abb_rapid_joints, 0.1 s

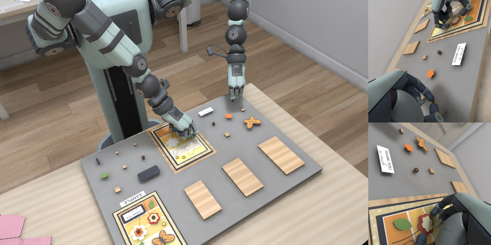R joints 134 -9 32 112 13 14 -9, 471 32 820, 0 0 -100, 86 51 0, 22, tips 14 16 90, 14 63 91, 5 37 59, -8 34 53. L joints 149 62 20 130 30 6 -65, 433 248 845, 0 0 -100, -86 51 0, 1, tips 14 -28 90, 16 -46 92, 6 -37 58, -8 -35 51. Torso joints 628. Base. Camera 1006 -243 1516, -61 32 -73, 51 86 -5
T_ROB_R: MoveAbsJ [134.4,-8.8,32.3,112.3,12.7,13.8,-8.5], vmax, fine, tool0;
T_ROB_R: g_MoveTo 21.8;
T_ROB_R: Set_thumb [13.5,15.7,90.4];
T_ROB_R: Set_index [13.7,63.2,91.0];
T_ROB_R: Set_middle [5.3,36.9,59.3];
T_ROB_R: Set_ring [-8.3,33.9,53.1];
T_ROB_L: MoveAbsJ [149.0,62.0,20.0,129.6,30.4,6.0,-65.2], vmax, fine, tool0;
T_ROB_L: g_MoveTo 0.5;
T_ROB_L: Set_thumb [14.1,-28.0,90.3];
T_ROB_L: Set_index [15.5,-45.8,91.9];
T_ROB_L: Set_middle [5.5,-36.6,57.9];
T_ROB_L: Set_ring [-8.3,-34.6,51.4];
Set_torso [628.3];
Set_base [0.0,0.0,0.0];

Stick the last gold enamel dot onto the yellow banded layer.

T_ROB_R: MoveAbsJ [135.4,-8.3,32.5,112.6,12.7,13.1,-8.6], vmax, fine, tool0;
T_ROB_R: g_MoveTo 23.7;
T_ROB_R: Set_thumb [13.6,14.4,90.5];
T_ROB_R: Set_index [13.7,64.5,91.8];
T_ROB_R: Set_middle [5.3,37.1,61.9];
T_ROB_R: Set_ring [-8.3,33.8,55.2];
T_ROB_L: MoveAbsJ [144.2,55.5,24.2,129.4,28.1,8.0,-59.3], vmax, fine, tool0;
T_ROB_L: g_MoveTo 0.0;
T_ROB_L: Set_thumb [14.3,-29.5,89.7];
T_ROB_L: Set_index [15.6,-43.4,90.7];
T_ROB_L: Set_middle [5.5,-36.6,57.8];
T_ROB_L: Set_ring [-8.3,-34.6,51.3];
Set_base [0.1,-0.1,0.0];
